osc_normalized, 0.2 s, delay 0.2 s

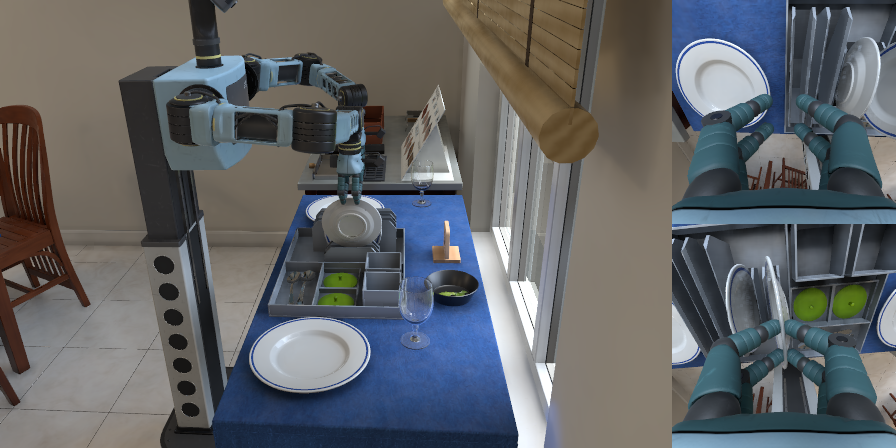R 391 18 977, -1 -3 -100, -8 -100 3, 0, tips 19 -9 127, 19 6 127, -19 9 127, -19 -5 127. L 390 220 991, 0 4 -100, 0 -100 -4, 23, tips 19 20 131, 19 -20 131, -19 -20 131, -19 20 131. Base. Camera 523 -1453 1591, -11 90 -42, 99 10 -4

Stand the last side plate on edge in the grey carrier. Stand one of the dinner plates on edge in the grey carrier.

[0.002, 0.011, -0.110, -0.007, -0.007, 0.001, 1.00, 0.000, 0.000, 0.000, 0.000, 0.000, 0.000, 0.000, 0.000, 0.000, 0.000, 0.000, 0.000, 0.000, 0.003, 0.000, 0.000, 0.000, 0.000, 0.58, 0.000, 0.000, 0.000, 0.000, 0.000, 0.000, 0.000, 0.000, 0.000, 0.000, 0.000, 0.000, 0.000, 0.000, 0.000]
